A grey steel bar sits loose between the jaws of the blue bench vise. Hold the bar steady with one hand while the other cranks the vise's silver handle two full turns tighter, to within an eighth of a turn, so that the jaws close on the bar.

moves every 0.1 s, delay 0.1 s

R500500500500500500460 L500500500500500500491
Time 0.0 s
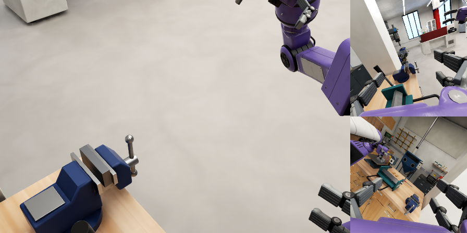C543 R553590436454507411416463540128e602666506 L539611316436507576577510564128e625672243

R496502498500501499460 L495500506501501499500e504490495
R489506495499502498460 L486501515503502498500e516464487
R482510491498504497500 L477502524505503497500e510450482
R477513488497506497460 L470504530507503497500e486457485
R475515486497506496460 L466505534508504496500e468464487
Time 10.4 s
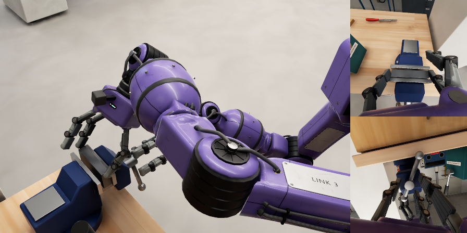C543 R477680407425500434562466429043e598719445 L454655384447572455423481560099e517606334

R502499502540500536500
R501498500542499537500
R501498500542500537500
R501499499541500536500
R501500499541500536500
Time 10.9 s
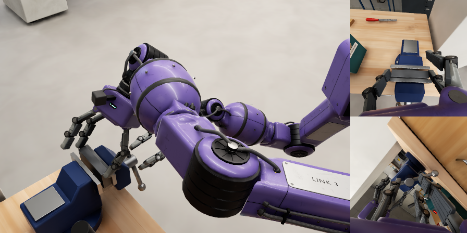C543 R479679409425500434552561440043e601716457 L454655384447572455423481560099e517606334

R501499499541500537500
R501500499541499537500
R501500498541500536500
R501501499541500536500
R501501499542500536500
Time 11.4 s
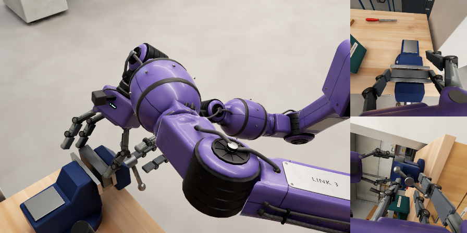C543 R480679408425500434491599509043e602711466 L454655384447572455423481560099e517606333

R501501499542500536500
R501501499541499537500
R500502500541499537500
R500503500541500536500
R500502500541500536500
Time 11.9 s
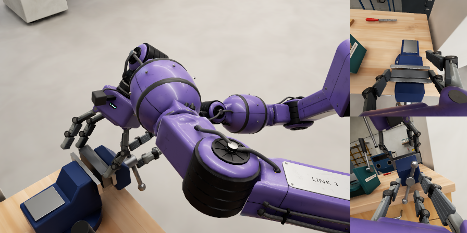C543 R480679408425500434439538570043e602705476 L454655384447572455423481560099e517606333

R500502500542500536500
R500502500542500536500
R500502500541499536500
R499501501541499536500
R498501502541500537500
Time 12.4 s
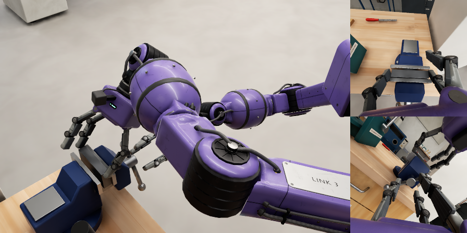C543 R480680408425500434448438559043e601697486 L454655384447572455423481560099e517606334

R498501501542500537500
R499501501542500536500e495486511
R499500502541500536500e496487510
R498500502541499536500e496489507
R496499500542499536500
